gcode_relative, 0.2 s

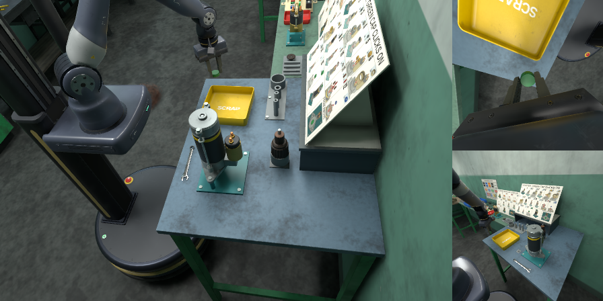R 386 290 78, 0 0 -100, -81 -58 0, 30. Base. Camera 705 -664 793, -22 61 -76, 97 17 -14

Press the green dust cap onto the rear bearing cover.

G91 G1 X6.5 Y-31.0 Z29.5 A0.1 B-0.1 C4.2 S21.9
